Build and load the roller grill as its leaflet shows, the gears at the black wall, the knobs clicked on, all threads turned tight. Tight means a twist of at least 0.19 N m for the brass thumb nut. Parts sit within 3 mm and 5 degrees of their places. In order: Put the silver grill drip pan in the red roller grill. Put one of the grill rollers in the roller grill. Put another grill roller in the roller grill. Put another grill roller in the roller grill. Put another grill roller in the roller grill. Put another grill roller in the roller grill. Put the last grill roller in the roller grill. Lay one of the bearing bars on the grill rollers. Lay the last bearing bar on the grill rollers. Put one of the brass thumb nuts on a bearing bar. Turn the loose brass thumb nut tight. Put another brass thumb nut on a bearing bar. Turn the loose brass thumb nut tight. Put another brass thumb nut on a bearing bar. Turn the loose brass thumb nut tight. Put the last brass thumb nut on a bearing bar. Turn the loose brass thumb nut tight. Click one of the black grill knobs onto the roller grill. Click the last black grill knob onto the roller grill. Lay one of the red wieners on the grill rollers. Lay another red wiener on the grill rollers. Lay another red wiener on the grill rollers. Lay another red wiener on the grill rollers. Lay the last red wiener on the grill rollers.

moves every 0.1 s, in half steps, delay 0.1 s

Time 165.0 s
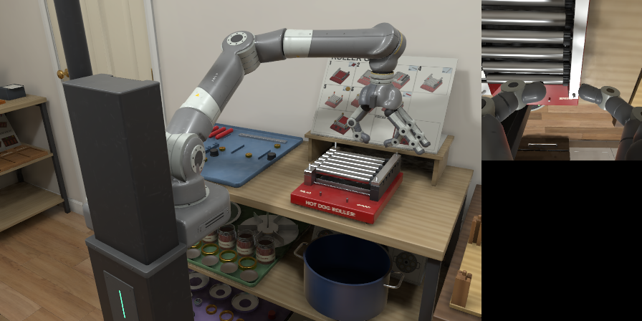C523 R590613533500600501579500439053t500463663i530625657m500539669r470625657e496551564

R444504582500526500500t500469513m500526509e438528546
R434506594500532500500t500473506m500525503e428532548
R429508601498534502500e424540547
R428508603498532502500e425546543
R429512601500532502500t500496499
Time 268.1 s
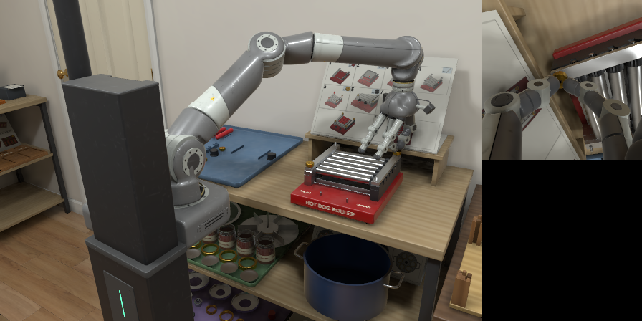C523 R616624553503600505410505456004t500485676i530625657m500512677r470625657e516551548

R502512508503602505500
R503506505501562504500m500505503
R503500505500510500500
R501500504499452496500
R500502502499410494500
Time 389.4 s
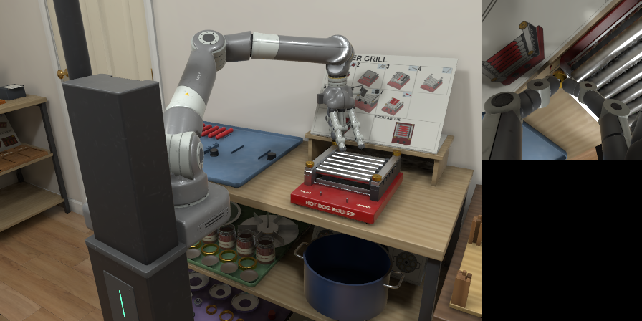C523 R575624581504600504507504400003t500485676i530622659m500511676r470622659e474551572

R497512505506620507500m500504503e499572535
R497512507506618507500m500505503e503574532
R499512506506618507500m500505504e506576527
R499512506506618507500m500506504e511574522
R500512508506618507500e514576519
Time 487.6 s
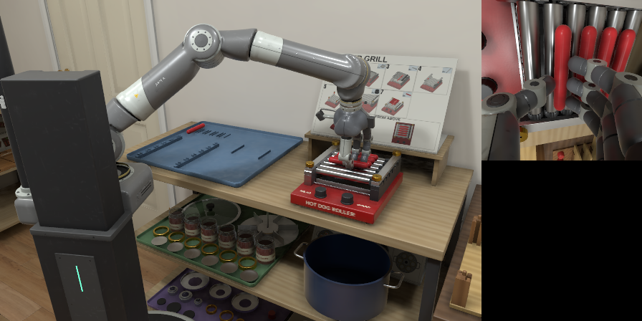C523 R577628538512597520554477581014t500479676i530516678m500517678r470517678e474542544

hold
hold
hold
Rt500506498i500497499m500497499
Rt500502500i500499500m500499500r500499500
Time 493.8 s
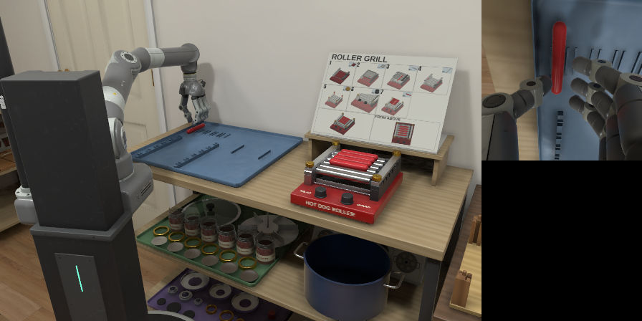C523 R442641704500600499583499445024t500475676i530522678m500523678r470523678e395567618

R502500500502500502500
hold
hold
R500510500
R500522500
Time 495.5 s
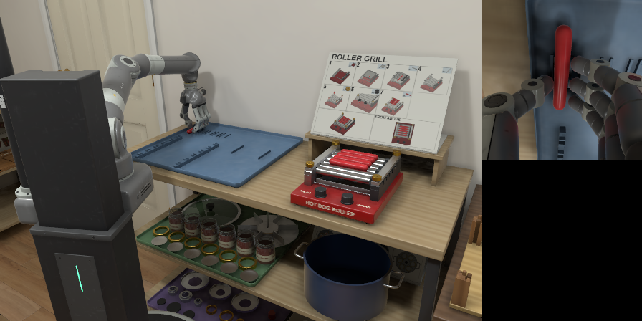C523 R442650704500600500583500445019t500478676i530519678m500520678r470521678e394571619

Rt500501500i500499500m500501500
Rt500502499m500500499r500500499
Rt500505498i500498499m500498499r500499499
Rt500508496i500496498m500496499r500498498
Rt500508497
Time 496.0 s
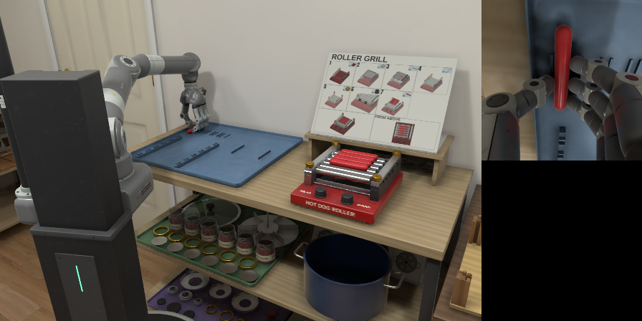C523 R442651705500600500583500445016t500479676i530518678m500519678r470519678e394571619

Rr500496498
Ri500496499r500496499
hold
hold
R503484495
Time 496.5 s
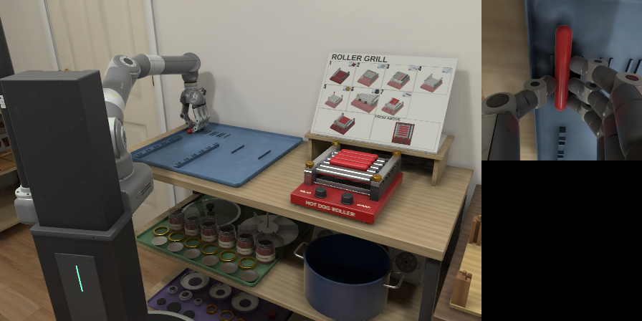C523 R442651704500600500583500445014t500481675i530518678m500518678r470518678e394571619

R510468488500498500500
R531462463500490498500
R552466436500482498500
R566470416497478497500
R574474407497476497500
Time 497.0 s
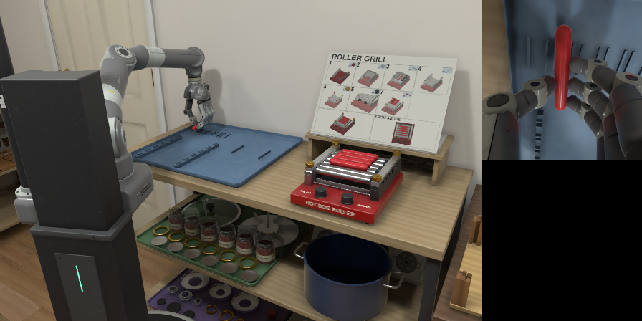C523 R450643694501600500588499453014t500481675i530518678m500518678r470518678e392562616

R576478404497474497500
R579480401497474497500e507446468
R577480402497474495500
R577482402497474495500
R577482402497474497500
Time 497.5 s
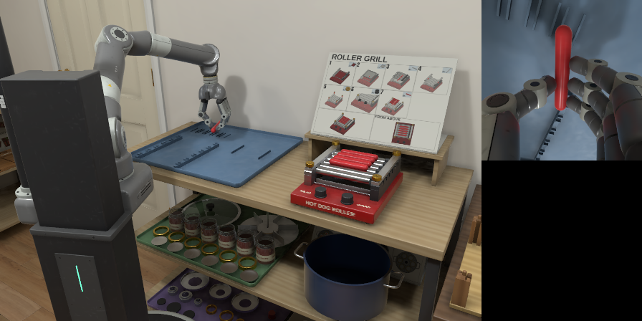C523 R471637667505600499597495476014t500481675i530518678m500518678r470518678e394545607

R579484401497476497500
R578484404499476494500
R577484402499474494500
R577484402499474496500
R578484404499474496500
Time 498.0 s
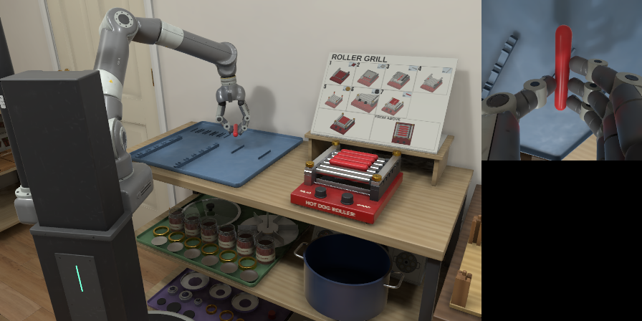C523 R492633639509600501600491501014t500481675i530518678m500518678r470518678e403532596

R577484402499474496500e541474463
R575484402499476496500
R578484404499476496500
R578484404501474496500
R577484400501474496500
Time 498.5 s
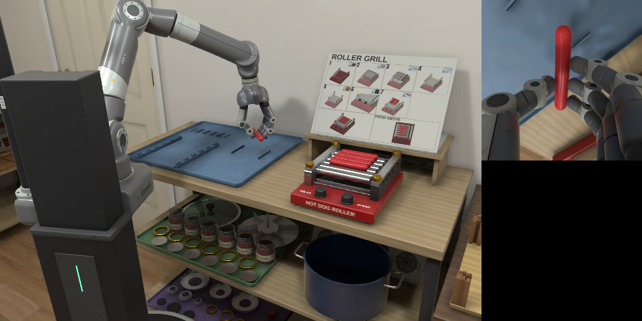C523 R513629612511599503596488525014t500481675i530518678m500518678r470518678e415524584

R577484400501476496500
R577484402501476496500
R578484404501474496500
R577486402501474496500
R577486402501476496500
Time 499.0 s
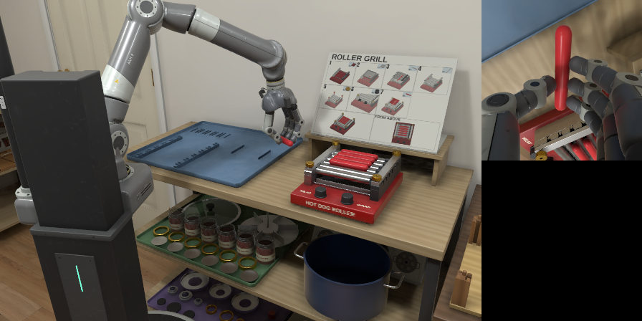C523 R535624581514599508585484550014t500481675i530518678m500518678r470518678e434521569

R577488402503476495500e562510464
R576488404503474495500
R576490404501474496500
R576490404503476497500
R574492407503476497500
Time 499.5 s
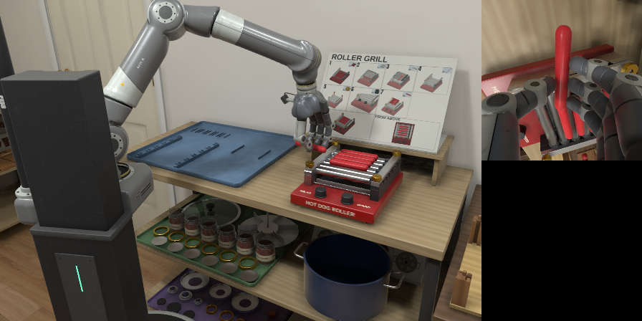C523 R554622557514598513572481567014t500481675i530518678m500518678r470518678e448524560

R572496407503478495500
R566502416503478495500t500506498m500496498
R558508426503480497500
R540516449502488498500
R522520471502494498500
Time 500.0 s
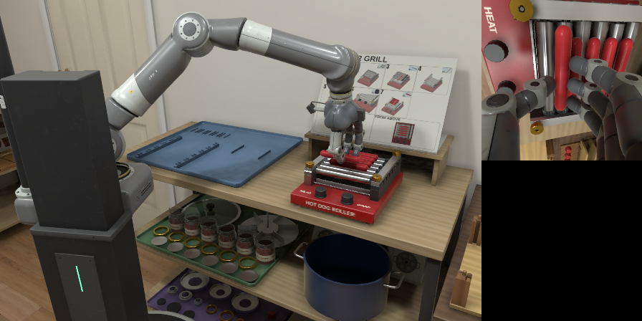C523 R571622534512598518557478580014t500480675i530517678m500518677r470518678e467534545

R508510490
R503502495500500498500
hold
hold
hold
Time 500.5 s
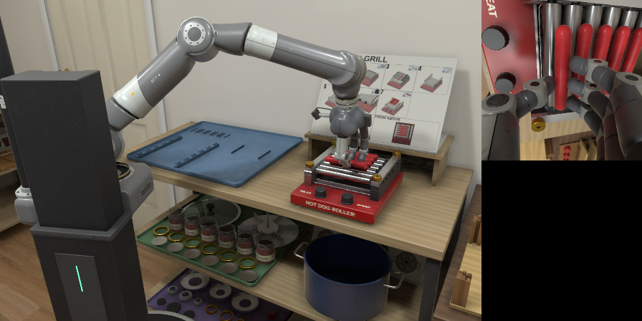C523 R573624531513597519555477580014t500480675i530517678m500518677r470518678e471537542

hold
R498508500
R498518500500502500500
R498520500
R498518498500502502500
R498510498
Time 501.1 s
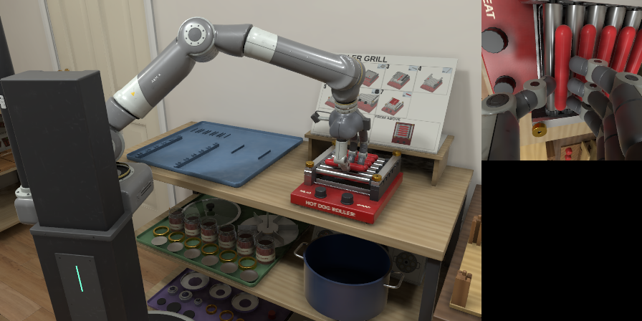C523 R573628532513597519556477580014t500480675i530517678m500518677r470518678e471538543

hold
hold
Rt500505499m500497499r500497499
Rt500502500i500499500m500499500r500499500
Rt500499500i500501500m500501500r500501500
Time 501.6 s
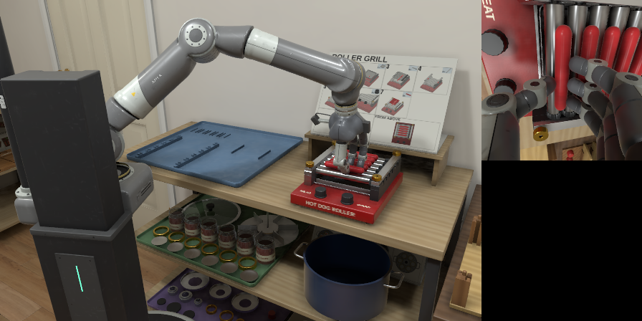C523 R573629531513597519556477580014t500480676i530517678m500518677r470518678e471538542

Rt500498500i500503500m500502500r500502500
Rt500497500i500504500m500504500r500504500
Rt500496500i500505500m500505500r500505500
Rm500503500
Ri500503500m500502500
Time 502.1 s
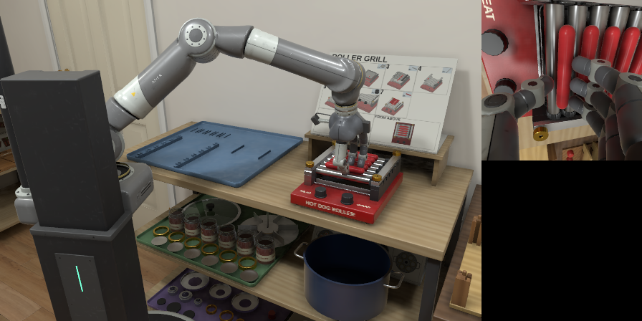C523 R573629531513597519556477580022t500476676i530522678m500522677r470523678e471538543

hold
Rt500499500
Rt500499500m500501501
hold
R500496500t500499500
R498482500
R496468501
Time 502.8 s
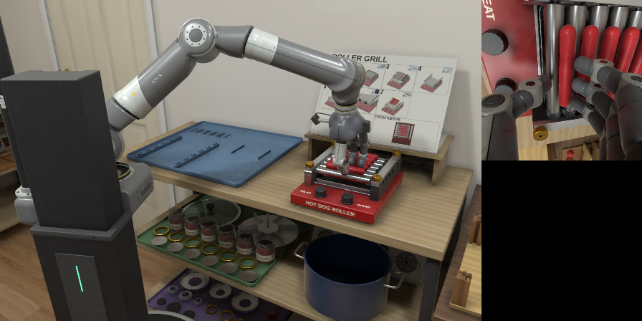C523 R573628531512597519556478580027t500474676i530524678m500524678r470524678e471538542

R479454507e475476509
R462450512
R458460513
R469474507
R484490503
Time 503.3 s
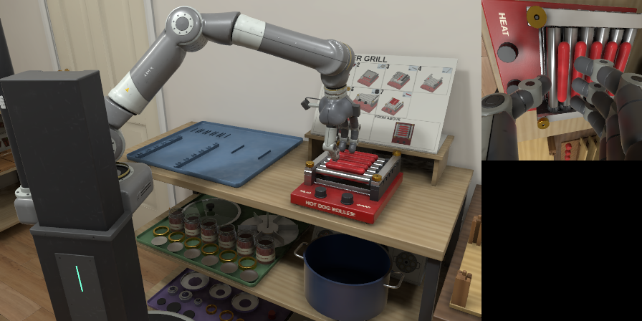C523 R565617534513597519556477579027t500474676i530524678m500524678r470524678e463530544

hold
R500500500
hold
R500498500t500496500i500503500m500504500r500504500
R496484509497500503500t500488500i500511500m500512500r500511500
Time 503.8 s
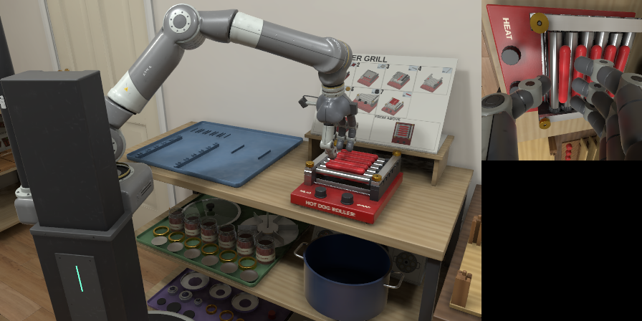C523 R564616534513597519556477580027t500474676i530524678m500524678r470524678e462529545

R492468520493500504500t500489500r500511500
R487446535487500507500
R483428546484500512500
R482422549482500512500
R483426546482500512500
